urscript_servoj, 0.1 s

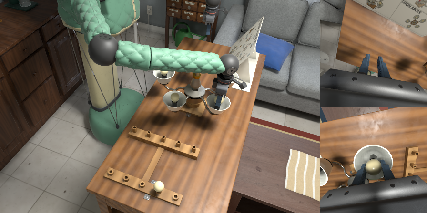R joints 94 43 -105 86 -85 79 28, 886 -285 189, -2 1 -100, 23 -97 -1, 40. L joints 94 59 -105 129 -96 80 -90, 591 236 192, 0 0 -100, 34 -94 0, 23. Torso joints 733. Camera 1131 -1228 1101, -36 60 -72, 85 52 1
servoj([1.6421, 0.7506, -1.8258, 1.4939, -1.4861, 1.3755, 0.4943]) # right
rq_move(162) # right
servoj([1.6455, 1.0263, -1.8295, 2.2538, -1.6742, 1.3893, -1.5621]) # left
rq_move(203) # left
set_torso([0.733])

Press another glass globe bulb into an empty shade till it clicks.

servoj([1.6272, 0.7486, -1.8274, 1.4901, -1.4890, 1.3636, 0.4927]) # right
rq_move(253) # right
servoj([1.6453, 1.0255, -1.8296, 2.2520, -1.6734, 1.3892, -1.5632]) # left
